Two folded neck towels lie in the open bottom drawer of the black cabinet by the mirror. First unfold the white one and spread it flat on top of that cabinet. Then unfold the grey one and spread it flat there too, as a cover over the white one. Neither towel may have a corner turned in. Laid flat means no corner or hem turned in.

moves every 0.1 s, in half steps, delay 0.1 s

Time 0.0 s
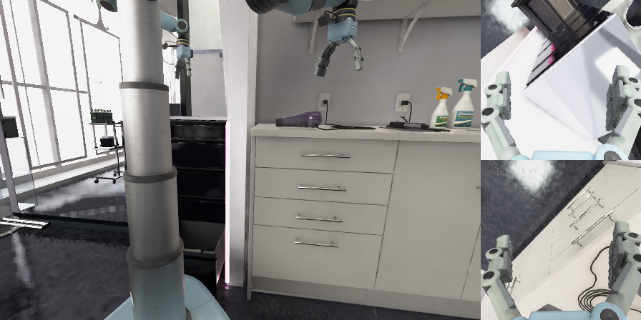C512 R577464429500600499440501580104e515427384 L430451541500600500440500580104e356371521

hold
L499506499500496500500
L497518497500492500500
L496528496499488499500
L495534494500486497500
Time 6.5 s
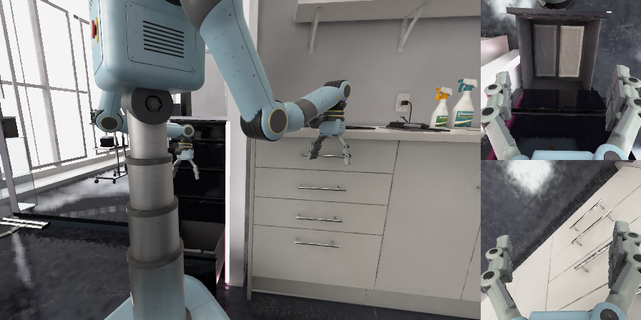C512 R577535429500600499440501580104e515500384 L436573504498599483401500514104e370502471

R500502500
hold
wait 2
R500502500 L499502499
R500510500e500512500 L499510499e500510500
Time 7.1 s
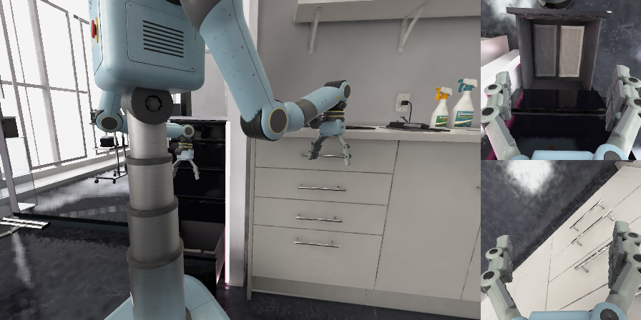C512 R577535429500600499440501580104e515500384 L436573504498599483401500514104e370502471

R499520499e500522500 L499520499e500520503
R499528499e500532500 L500528500e500530503
R500534500e501538501 L499534501e500534503
R500544500e500544500 L500542500e501540501
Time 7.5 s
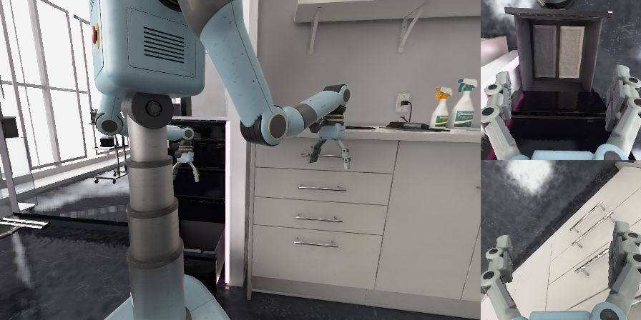C512 R577539429500600499440501580104e515504384 L436577504498598483401500514104e370506471

R500552500e500546500 L500550500e504544499
R499552499e499546499 L499550499499500501500e504544499
R499548499e500546500 L499548499e503542500
R500544500e501546501 L500542500e500540500
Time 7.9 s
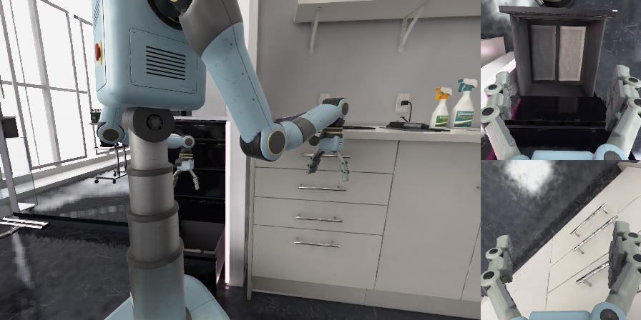C512 R577549429500600499440501580104e515513384 L436587504497598482401500514104e371514471

R500542500e501546501 L500542500e499540501
R500542500e501546501 L500542500e499540501
R499540499e501546501 L500540500e497540503
R499542499e501546501 L500540500e497540503
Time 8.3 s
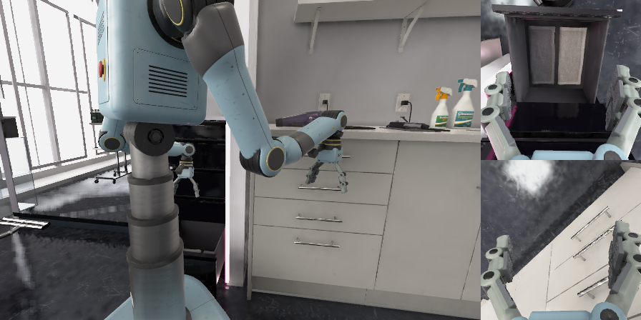C512 R577559429500600499440501580104e515523384 L436596504497598482401500514104e371523471

R500542500e501546501 L499540499e497540503
R500544500e503546503 L499544499e499540501
R500542500499500501500e503546503 L500542500e499540501
R499544499e501546501 L500544500e500540503
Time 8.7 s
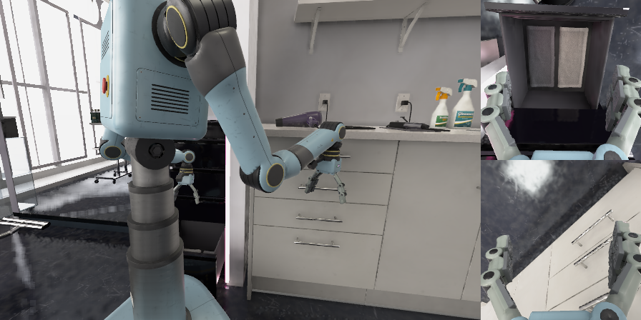C512 R577568429500600499440501580104e515533384 L436605503497598482401500514104e370532472

R500542500e501546501 L500542500e499538501
R499540499e500546500 L499540499e497538503
R500542500e500548500 L500540500e497538503
R500542500e500548500 L500540500e498538504
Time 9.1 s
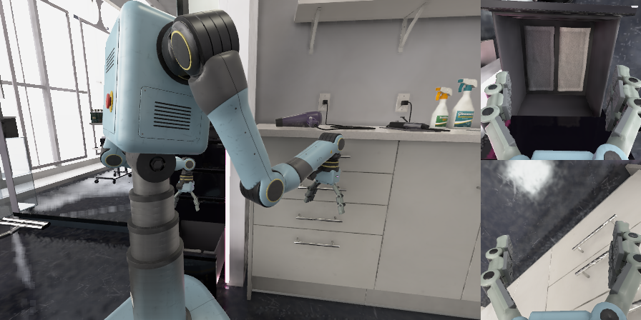C512 R576577429500600499440501580104e516542384 L435614503497598482401500514104e370540472

R500542500e500548500 L500542500e500538503
R500542500e500546500 L499542499e500538503
R500542500e500546500 L499540499e498536504
R499544499e500546500 L500538500e498536504
